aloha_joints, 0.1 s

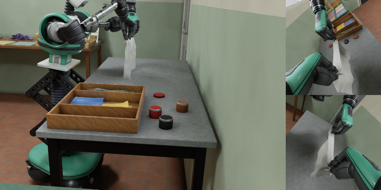R joints 103 58 -67 115 111 -76 -10, 425 -107 1110, 1 0 -100, 34 94 1, 0, tips 14 44 123, 23 54 127, 4 47 124, -13 47 122, -28 49 109. L joints 91 50 -53 114 103 -83 -5, 425 84 1113, 0 -1 -100, -34 94 -1, 0, tips 14 -37 125, 22 -51 126, 3 -50 126, -12 -47 122, -27 -49 109. Torso joints 227. Base. Camera 685 -1802 1325, -8 95 -32, 99 10 3
[1.593, 0.878, -0.930, 1.984, 1.798, -1.448, -0.088, 0.00, 0.014, -0.037, 0.125, 0.022, -0.051, 0.126, 0.003, -0.050, 0.126, -0.012, -0.047, 0.122, -0.027, -0.049, 0.109, 1.799, 1.017, -1.176, 2.000, 1.929, -1.328, -0.177, 0.00, 0.014, 0.044, 0.123, 0.023, 0.054, 0.127, 0.004, 0.047, 0.124, -0.013, 0.047, 0.122, -0.028, 0.049, 0.109, 0.227, 0.000, 0.000, 0.000]

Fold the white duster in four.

[1.591, 0.876, -0.932, 1.976, 1.794, -1.450, -0.098, 0.00, 0.019, -0.073, 0.108, 0.018, -0.029, 0.116, 0.005, -0.040, 0.120, -0.012, -0.047, 0.122, -0.027, -0.049, 0.109, 1.795, 1.016, -1.179, 1.992, 1.923, -1.330, -0.185, 0.00, 0.019, 0.073, 0.108, 0.019, 0.030, 0.116, 0.005, 0.042, 0.121, -0.013, 0.047, 0.122, -0.028, 0.049, 0.109, 0.227, 0.000, 0.000, 0.000]
